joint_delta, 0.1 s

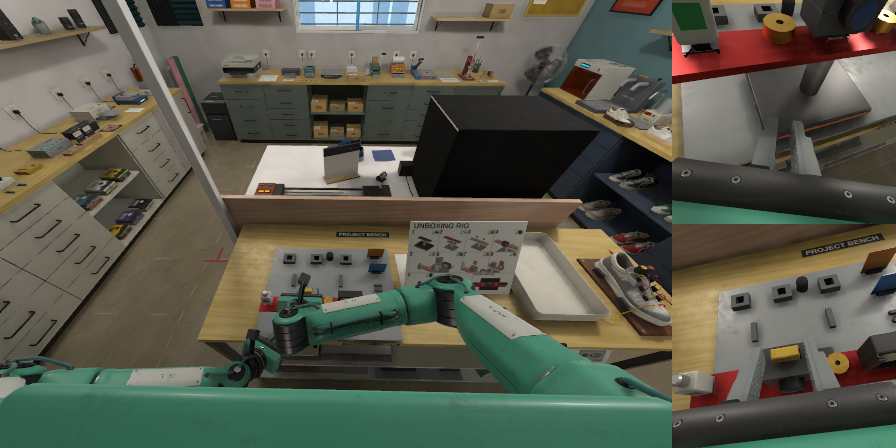R joints 47 5 -98 107 -2 -103 -82, 446 99 212, 75 -1 -66, -2 -100 -1, 42. L joints 20 55 -92 116 -46 -48 -83, 367 178 79, 74 -35 -57, -43 -90 -1, 14. Torso joints 919. Base. Head 1 47. Camera 134 4 849, 68 1 -73, 2 -100 0

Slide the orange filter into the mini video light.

R509511510536512476490500 L497491503482489506511500 B500500500 E500500
